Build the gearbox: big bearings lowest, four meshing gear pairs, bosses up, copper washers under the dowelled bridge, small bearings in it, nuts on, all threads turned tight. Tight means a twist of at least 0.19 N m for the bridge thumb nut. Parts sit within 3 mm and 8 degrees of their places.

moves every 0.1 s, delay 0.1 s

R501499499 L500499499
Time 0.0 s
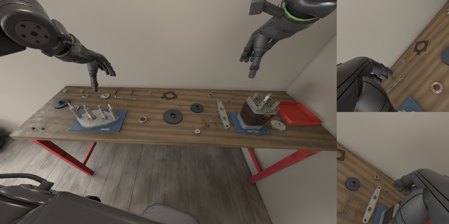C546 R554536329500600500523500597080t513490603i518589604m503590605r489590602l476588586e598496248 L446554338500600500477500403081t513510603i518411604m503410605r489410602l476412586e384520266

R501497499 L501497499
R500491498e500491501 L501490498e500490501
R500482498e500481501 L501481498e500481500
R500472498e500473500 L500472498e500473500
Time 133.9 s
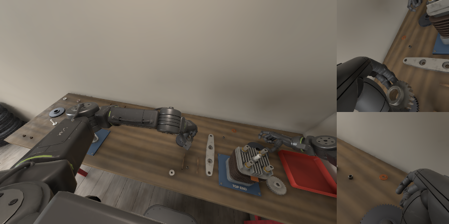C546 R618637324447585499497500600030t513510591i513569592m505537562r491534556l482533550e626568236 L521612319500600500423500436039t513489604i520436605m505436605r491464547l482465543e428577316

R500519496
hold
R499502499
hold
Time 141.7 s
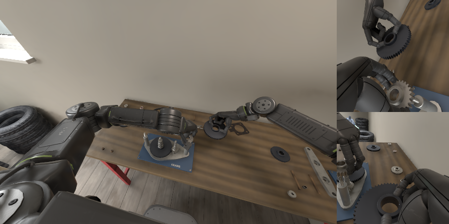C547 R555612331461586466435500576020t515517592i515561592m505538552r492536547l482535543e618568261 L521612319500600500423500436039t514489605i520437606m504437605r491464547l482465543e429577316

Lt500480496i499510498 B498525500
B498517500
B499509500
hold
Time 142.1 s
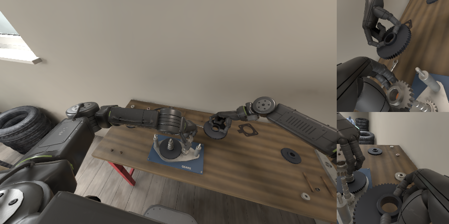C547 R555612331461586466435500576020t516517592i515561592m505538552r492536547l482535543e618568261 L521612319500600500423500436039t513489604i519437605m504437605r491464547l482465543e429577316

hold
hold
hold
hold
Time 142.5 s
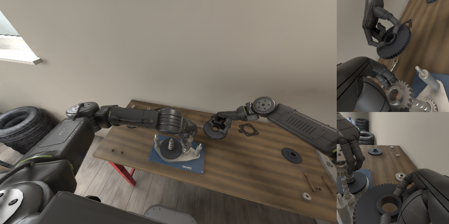C546 R555612331461585466435500576020t516517592i514561592m505538552r492536547l482535543e616568261 L521612319500600500423500436039t513489604i519436605m504437605r491464547l482465543e428577316

L498500499t500481496
L500504498
L501509497e501499501
L502512496e502498501
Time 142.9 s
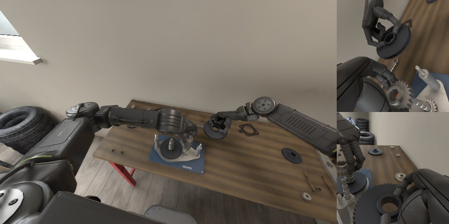C546 R555612331461585466435500576020t516517592i514561592m505538552r492536547l482535543e617568261 L521613319500600500423500436039t513489604i519437605m504437605r491464547l482465543e429577316

L502515497e502496502
L501518498e502497501
L500523498e501498501
L499527499e500503499
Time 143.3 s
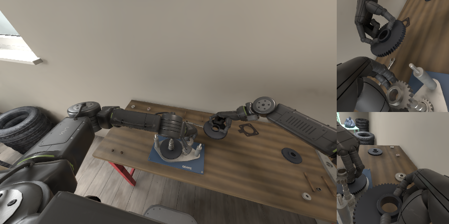C546 R555612331461585466435500576020t516517592i514561592m505538552r492536547l482535543e617568261 L522618318500600500423500436039t512489604i519437605m504437605r491464547l482465543e429577316

L499530499e500509497
L499531499e500514495
L499531498e500516494
L499528498e501515494
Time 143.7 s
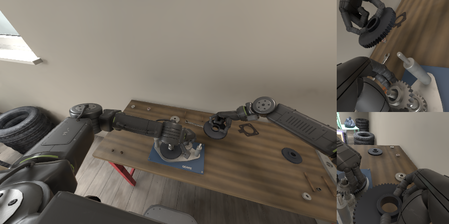C546 R555612331461585466435500576020t516517592i514561592m505538552r492536547l482535543e617568261 L522628318500600500423500436039t512489604i519437605m504437605r491464547l482465543e429579316

L499523499t500481497m501508498e501512495
L499514499e501507497
hold
hold
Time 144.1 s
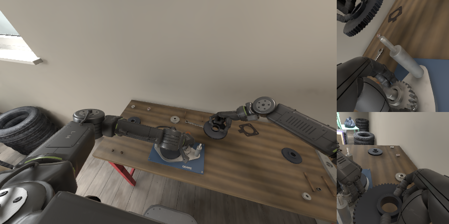C546 R555612331461586466435500576020t516517592i514561592m505538552r492536547l482535543e617568261 L522637318500600500423500436040t512489604i520437605m505437605r491464547l482465543e429583314

hold
hold
Lt500490499i500505499m500504499
L499496499t500501500i500501500m500501500
L499488499i500499500m500499500
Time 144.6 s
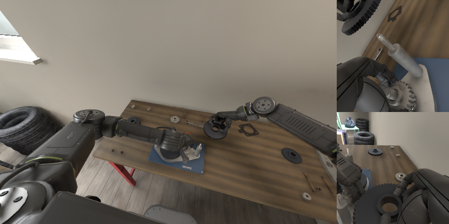C546 R555612331461585466435500576020t516517592i514561592m505538552r492536547l482535543e617568261 L522637318500600500423500436040t512490604i520437605m505437605r491464547l482465543e429584314

L499477499t500501500i500498500m500498500
L499460499t500501500i500497500m500497500
R497496499 L497447500i500496500m500496500r500501502l500500501
R488494497 L491443510t501506500i500491500m500491500r500503503l500502505e491465509
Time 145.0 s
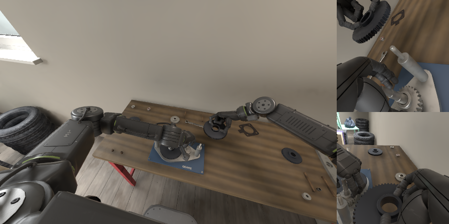C546 R555612331461585466435500576020t516517592i514561592m505538552r492536547l482535543e617568261 L522629318500600500423500436045t512491604i520434605m505434605r491464547l482465543e429581315

R475491495 L482449522t501511500i500487500m500487500r500501505l500501504
R457488492 L472470537500501500500t501509500r500501503l501502503
R443485490 L464491547r500500502l501501502
R433485488 L460509553500501500500t500501500r500500502l501501502
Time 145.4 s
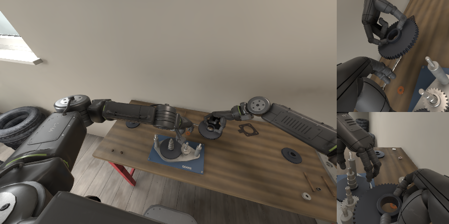C546 R546610330461585466435500576020t516517592i514561592m505538552r492536547l482535543e616567263 L516614326500600500423500436067t513501604i520421606m505422605r491466552l482467547e423570317

R431485488e482491527 L459518554500501500500r500500502
R430490487e478491530 L460524553l500500501
R431495488500501500500e474492532 L461528552500501500500r500500502l500500501
R434506488e469500532 L462530551
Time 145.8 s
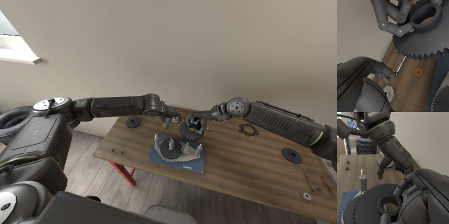C546 R523606326461586466435500576020t516517592i514561592m505538552r492536547l482535543e611565271 L503620345500600499422500437068t512501604i520421605m505421605r492466554l482468549e413568312

R440517489e468506529 L462530551501501500500
R458527491t502525487e476512519 L463531550
R476530494e483515511 L464532549
R492522497e492511504 L470528541501500500500
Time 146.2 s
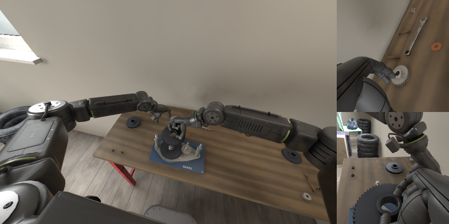C546 R505613323461586466435501576019t516517592i514561592m505538552r492536547l482535543e601566280 L491631362500600499421500438068t512501604i520421605m505421605r492466555l482468550e410570309

L477521532
L487512518
L494505508
R500498498
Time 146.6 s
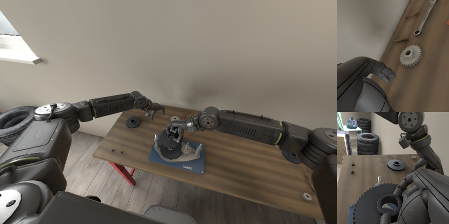C547 R503618322461585466435500576019t516517592i514561592m505538552r492536547l482535543e599568281 L483638373500600500421500438068t512501604i520421605m505421605r492466555l482468550e412572310

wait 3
L501499498
hold
R502497498 L502499497
hold
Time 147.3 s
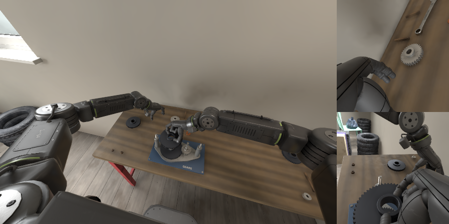C546 R503618322461586466435500576019t516517592i514561592m505538552r492536547l482535543e599568281 L482638373500600500422500438068t512501604i520421605m505421605r492466555l482468550e412573310

hold
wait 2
R502498499
hold
R503498498
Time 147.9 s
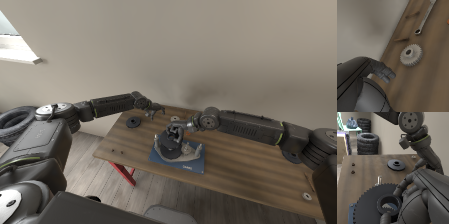C546 R504618322461586466435500576019t516517592i514561592m505538552r492536547l482535543e599568281 L483638373500600500422500438068t512501604i520421605m505421605r492466555l482468550e412573310

R503500498t501525487i505475485
R503508498
R502517499
R501525499
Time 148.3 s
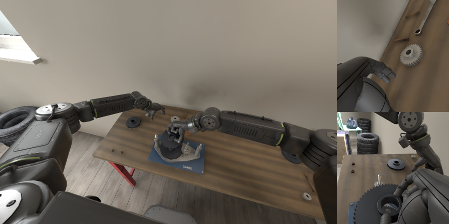C546 R504618322461586466435500576019t515517592i514561592m505538552r492536547l482535543e600569281 L483638373500600500422500438068t512501604i520421605m505421605r492466555l482468550e412573310

R500528499
R500530498
R501529498
R501526498
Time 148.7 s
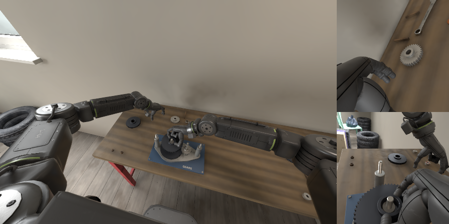C547 R504628322461585466435500576019t515517592i514561592m505538552r492536547l482535543e598575280 L483638373500600500422500438068t512501604i520421605m505421605r492466555l482468550e412573310

R501521499
R501513499
hold
hold
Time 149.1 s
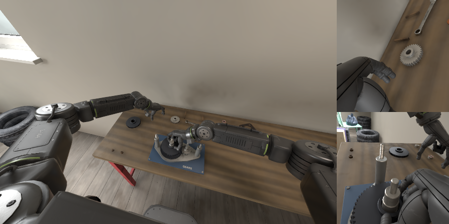C546 R504637322461585466435500576019t515517592i514561592m505538552r492536547l482535543e597580279 L483638373500600500422500438068t512501604i520421605m505421605r492466555l482468550e412573310

hold
hold
R501498499t500514495i502486494 L512496499
R501496499t499500500i500499500 L524493501
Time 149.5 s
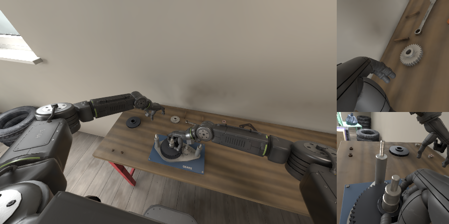C546 R504637322461586466435500576019t515517592i514561592m505538552r492536547l482535543e597580279 L483638373500600500422500438068t512501604i520421605m505421605r492466555l482468550e412573310

R501488499t500499500i500501500e502492502 L542491502
R502477499t501498500i500502500e504486503 L555491504
R501462498t501497500i500503500e508477503 L562498504
R504449498500501500500t499493499i499507499m500499504r500500503l501498502e512471501 L561506504
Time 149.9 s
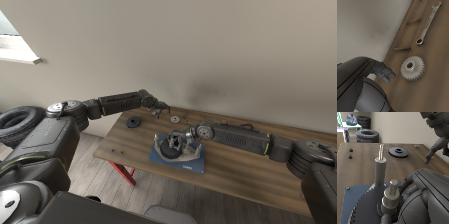C546 R504634323461586466435500576021t515516592i514562593m505538552r492536547l482535543e597578280 L494636374500600500421500438068t512501604i520421605m505421605r492466555l482468550e420573314

R519448498500505500500t498494499i499507499m500498506r500499503l500499502 L544516502
R538457497500510500500t497496499m500499507r500498506l500498505 L526522500
R555473496500514501500t499499499m500500505l500499504 L510519499
R564486496500517501500m500501504r500500503l500500503
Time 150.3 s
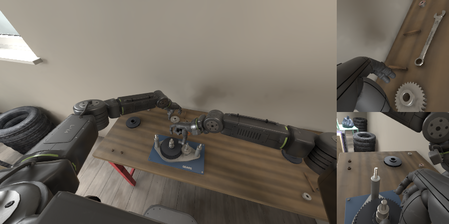C547 R510619322459586469439500579030t513510591i513569592m505536558r492535550l482534546e604568277 L510640376500600500421500438068t512501604i520421605m505421605r492466555l482468550e434576318

R569496496500518500500r500500502l501500501e539492451
R570502496499519500500m500500502r500500502l501500501e534491451
R570506496499519500500
R569508496499520500500l500500501
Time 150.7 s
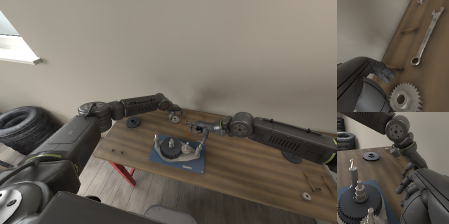C546 R532615322453585478457499590030t513510591i513570592m505537562r492534554l482533549e617565262 L511643376500600500422500438068t512501604i520421605m505421605r492466555l482468550e436578318

R568509496500521500500l500500501
R568510496500521500500
R568512496500522499500
R568512496500522499500
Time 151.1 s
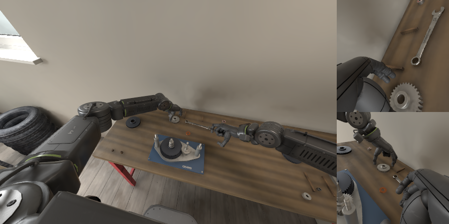C546 R555618322448585490480500598030t513510591i513570592m505537562r492534555l482533550e625563245 L511643376500600500422500438068t512501604i520421605m505421605r492466555l482468550e436578318

R568513496500522499500
R568513496500522500500
R568514496500523500500
R567514496500523500500
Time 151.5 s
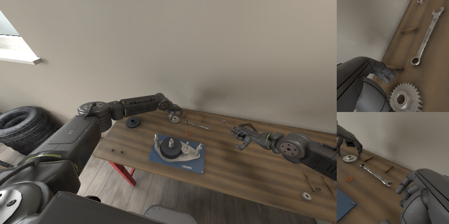C546 R578623321448585503505500600030t513510591i513570592m505537562r492534555l482533550e628562231 L511643376500600500422500438068t512501604i520421605m505421605r492466555l482468550e436578318

R566514497500522499500
R566515497500521499500e501496488
R567515497500521499500e500498492
R567515497500521500500e500499495
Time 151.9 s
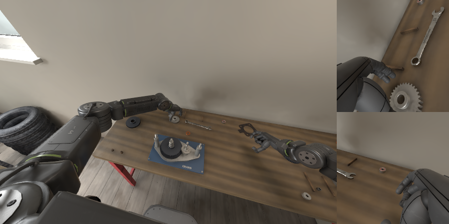C546 R601628321450585516531500595030t513510591i513570592m505537562r492534555l482533550e629561224 L511643376500600500422500438068t512501604i520421605m505421605r492466555l482468550e436578318

R567516496500520499500e500501499
R566516497500519499500
R566516497500518499500
R563515497500517500500
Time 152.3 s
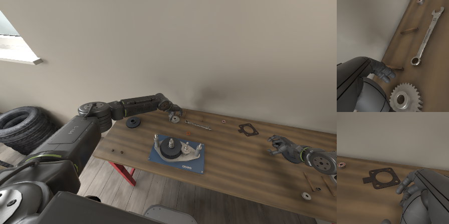C546 R624634321455585527552500585030t513510591i513570592m505537562r492534555l482533550e629561223 L511643376500600500422500438068t512501604i520421605m505421605r492466555l482468550e436578318

R555514498500514499500
R544511498500511499500
R527507499
hold
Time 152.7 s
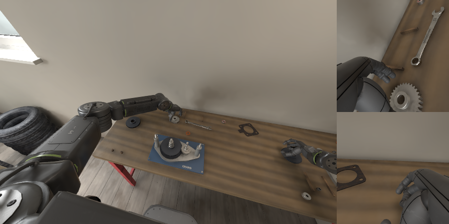C546 R644639320460585535566500575030t513510591i513570592m505537562r492534555l482533550e628564225 L511643376500600500422500438068t512501604i520421605m505421605r492466555l482468550e435578318

hold
hold
hold
hold
hold
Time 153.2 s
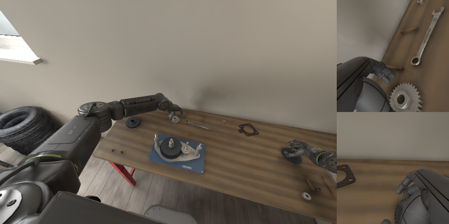C546 R647640320462585536568500573030t513510591i513570592m505537562r492534555l482533550e628565226 L511643376500600500422500438068t512501604i520421605m505421605r492466555l482468550e435578318

R497498500 L498499500
R497498501
L497499500
hold
R498499499
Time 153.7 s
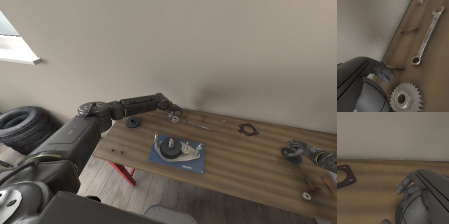C546 R647639321462585536568500573030t513510591i513570592m505537562r492534555l482533550e628565226 L510643377500600500422500438068t512501604i520421605m505421605r492466555l482468550e435578318

L499500499500501500500
hold
hold
L499505499
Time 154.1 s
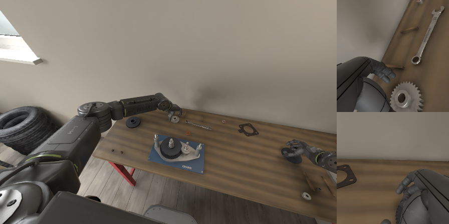C546 R647640320462585536568500573030t513510591i513570592m505537562r492534555l482533550e628565226 L510643377500600500421500439068t512501604i520421605m505421605r492466555l482468550e435578318

L499511499e506503500
L499515499
L499514500t500498500i500502500m500502500
L499510499t500495500i500504500m500505500
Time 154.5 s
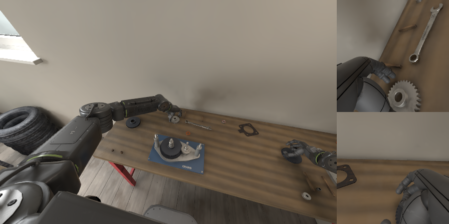C546 R647640320462585536568500573030t513510591i513570592m505537562r492534555l482533550e628565226 L510646377500600500421500439068t512501604i520421605m505421605r492466555l482468550e437579318

L499506499i500504500m500505500
Lt500495500i500504500m500505500
Lt500495500i500504500m500505500
Lt500495500i500504500m500505500
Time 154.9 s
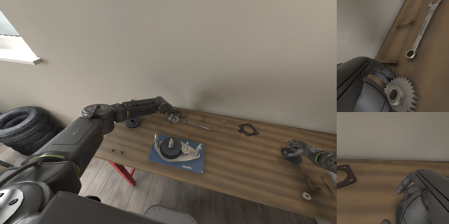C546 R647640320462585536568500573030t513510591i513570592m505537562r492534555l482533550e628565226 L510649377500600500421500439058t513496604i520426605m505426605r492466555l482468550e438580318

Lt500501500i500504500m500505500
Lt500501500i500505500m500500501
Lt500497500i500501500m500501500
Lt501487500i500503500m500504500r500500499l500499499
Lt501480499i499505500m500507499r500500497l501500498
L499496499t501480498i499508500m500509499
L499487499i499510499m500510498l501500498
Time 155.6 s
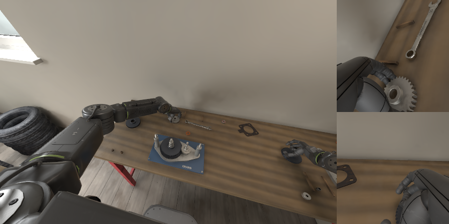C546 R647640321462585536568500573030t513510591i513570592m505537562r492534555l482533550e628565226 L510649377500600500421500439052t513492605i520428606m505428605r492466553l482467548e438580318

L499473499r500500498l501500498
L500454497r500500498
L500440493500499500500r500500498l500500498
L501432487e484467506
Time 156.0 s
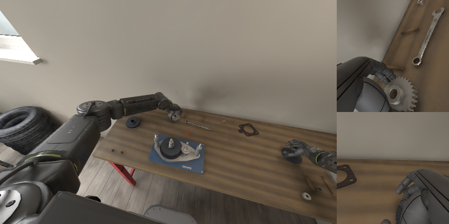C546 R647640320462585535568500573030t513510591i513570592m505537562r492534555l482533550e628565226 L510639376500600500421500439051t512493605i520429605m505428605r492467551l483467546e435577318

L502432479r500500498l500500498e482465504
L504436469500499500500
L507445459
L509456448
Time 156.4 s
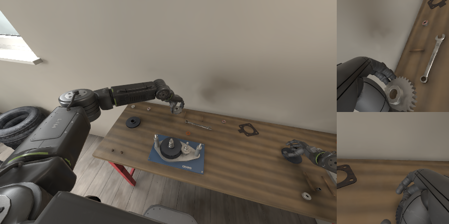C546 R647639320462585536568500573030t513510591i513570592m505537562r492534555l482533550e628565226 L512618369500600501422500437051t512493605i520429605m505428605r492467549l482467544e428566319

L510468440499499500500m500509499r500499499l500499499
L511480434
L512490431499499500500
L512498430499499500500e504502501
